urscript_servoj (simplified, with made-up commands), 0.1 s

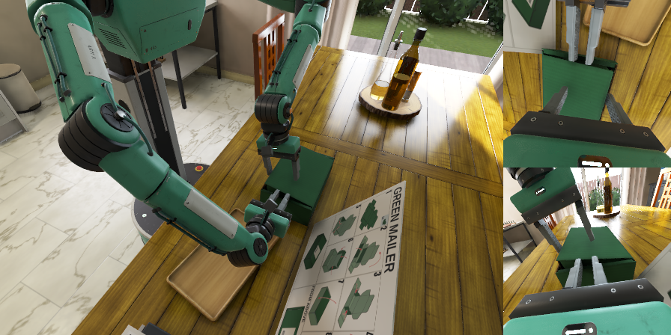R joints 70 28 -126 52 -160 -71 44, 625 -137 92, -12 98 -18, 99 12 1, 20. L joints 82 3 -113 81 71 -65 4, 590 -72 110, 23 1 -97, -97 -11 -23, 75. Torso joints 730. Base. Camera 823 -590 688, -39 59 -70, 83 56 1
right: servoj([1.2222, 0.4938, -2.2033, 0.9154, -2.7899, -1.2445, 0.7599])
right: rq_move(209)
left: servoj([1.4389, 0.0568, -1.9792, 1.4216, 1.2348, -1.1288, 0.0615])
left: rq_move(82)
set_torso([0.730])
set_base([0.000, 0.000, 0.0000])

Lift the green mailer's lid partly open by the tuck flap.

right: servoj([1.2220, 0.4924, -2.2135, 0.9157, -2.7996, -1.2287, 0.7611])
left: servoj([1.4696, 0.0592, -1.9775, 1.4307, 1.2570, -1.1344, 0.0574])
left: rq_move(83)
set_torso([0.729])
set_base([0.000, 0.000, -0.0001])
